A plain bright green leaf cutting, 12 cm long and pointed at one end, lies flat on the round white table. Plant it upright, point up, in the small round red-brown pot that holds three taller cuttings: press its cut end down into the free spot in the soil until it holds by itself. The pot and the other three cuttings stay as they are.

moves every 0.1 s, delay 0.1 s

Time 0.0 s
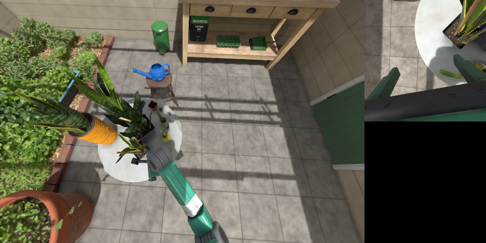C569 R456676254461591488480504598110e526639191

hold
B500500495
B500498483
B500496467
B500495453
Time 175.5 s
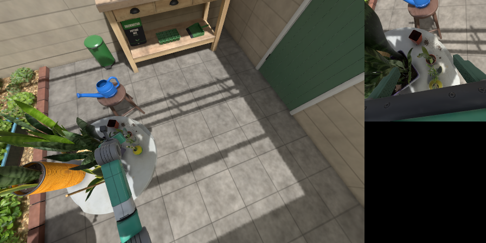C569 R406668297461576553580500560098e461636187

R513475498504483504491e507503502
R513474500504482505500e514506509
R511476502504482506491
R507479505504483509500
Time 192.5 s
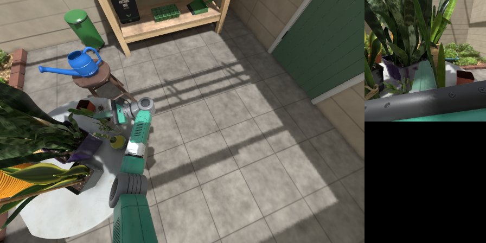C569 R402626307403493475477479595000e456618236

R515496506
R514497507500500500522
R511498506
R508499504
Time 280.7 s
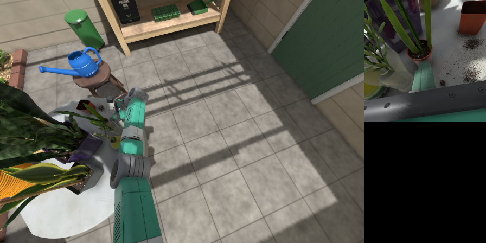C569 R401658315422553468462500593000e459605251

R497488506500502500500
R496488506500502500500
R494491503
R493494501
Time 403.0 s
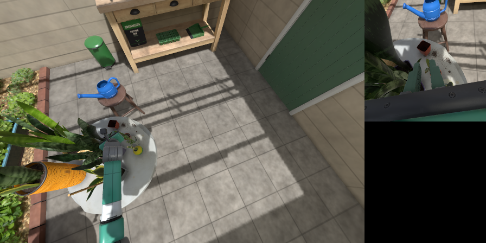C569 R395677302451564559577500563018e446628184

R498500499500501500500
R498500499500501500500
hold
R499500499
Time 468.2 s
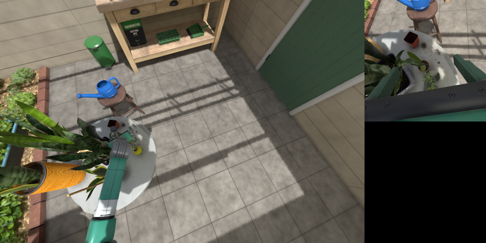C569 R407683303460572557582500557110e436620186

R504502496500511499500
R502501497500509500500
R501501499500507500500
R500500501
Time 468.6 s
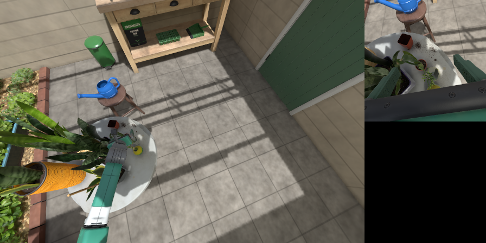C569 R408683301469572563590500544110e432616182

hold
hold
hold
hold
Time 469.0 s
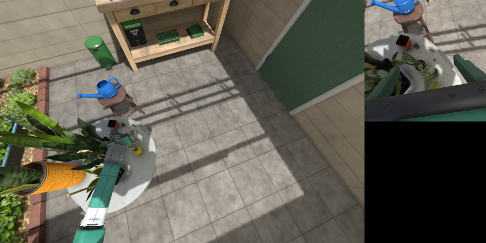C569 R408683301471572564591500541110e431614182

hold
R500499501
R500499502
R499499503
hold
R499500502
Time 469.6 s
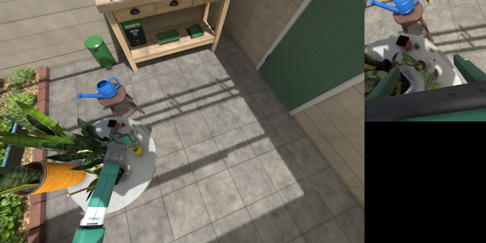C569 R408683302471572564591500542110e431614183

R499500502
R499499503
R500499502
R500499502
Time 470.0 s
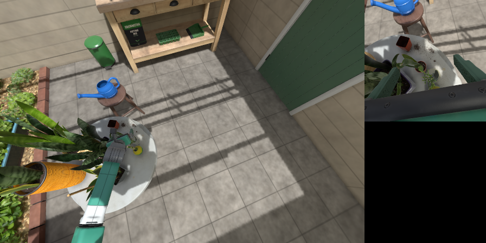C569 R408683303471572564591500542110e430614183

R500499502
R499500503
R499500503
hold
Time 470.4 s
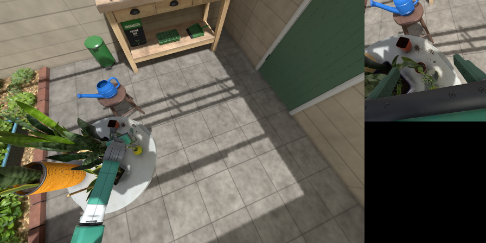C569 R408683304471572564591500541110e430614184

R500499502
R500499502
R499499503
hold
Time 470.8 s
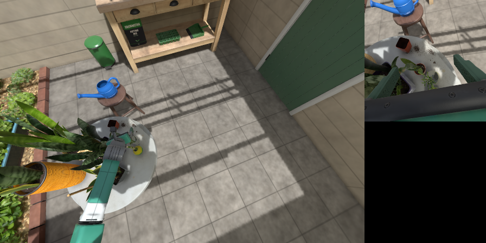C569 R408682305471572564591500541110e430614185

hold
hold
R501500497499500500500
R502500494498499499500
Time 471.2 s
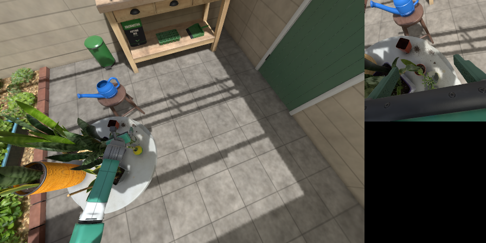C569 R407682305471572564591500542110e430613186

R503500491496496498500
R504500491494494497500
R505501494492493496500
R504502499491493495500
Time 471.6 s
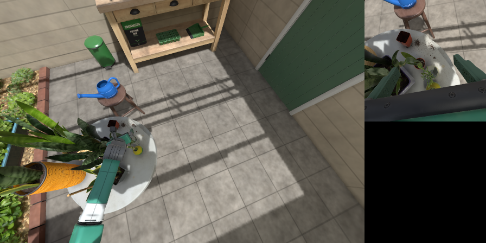C569 R409682302470577557588500547110e429613185

R504502503493494495500e499500516
R503502504495495497500
R501501503496497498500
R499499504
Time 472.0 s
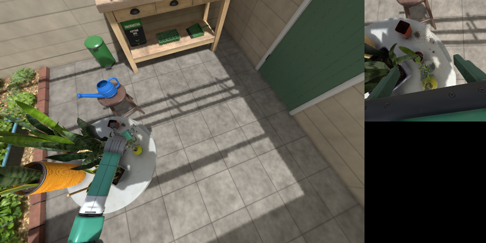C569 R410683302470583548584499554110e429612191

hold
R500501500
hold
hold
hold
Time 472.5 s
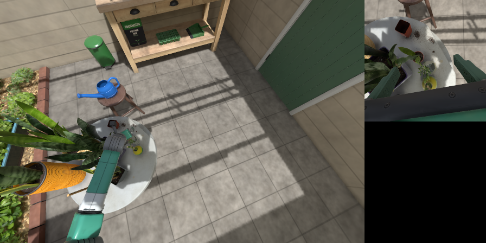C569 R410683303471584546584500554110e429612193

R500500501
R499500501
R499499502
R499499502
R499499502
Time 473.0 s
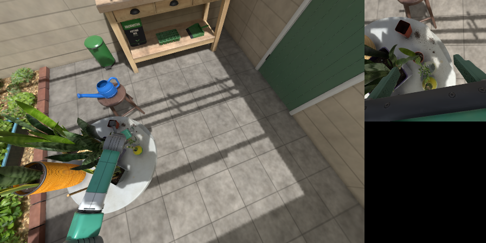C569 R410683304471584546584500554110e428612193

R499499502
R499499502
R499499502
R499500502
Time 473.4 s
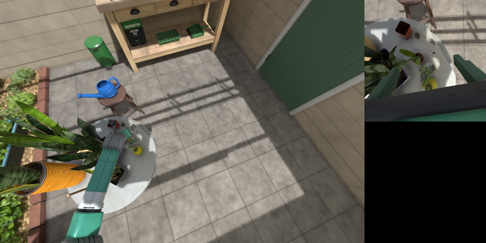C569 R409682305471584546584500554110e428611194

R499500502
R499499502
R499501501500499500500
R498500501
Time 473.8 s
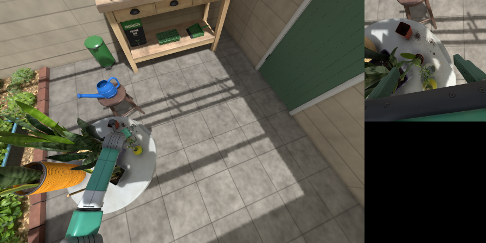C569 R409682305470584546584500554110e428611195

R499500501
R499500502
R499500502
R499500502
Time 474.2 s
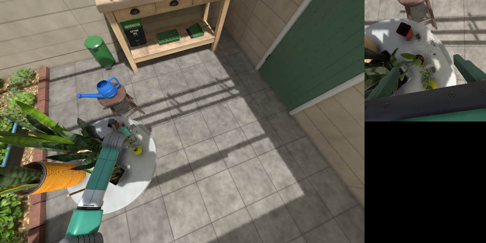C569 R408682306470584545583500555110e428611196

R499500501
R499500502
hold
R499500501
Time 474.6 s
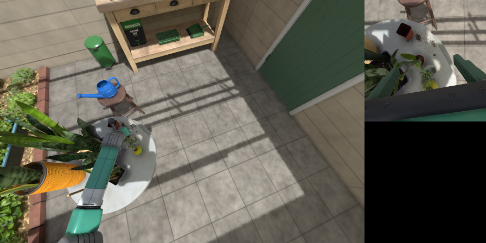C569 R408682307470584545583500555110e428610196

hold
hold
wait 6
R500500501
hold
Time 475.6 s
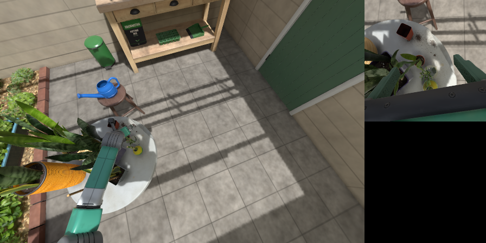C569 R407682307470584545583500555110e428610197

hold
hold
R500499500
hold
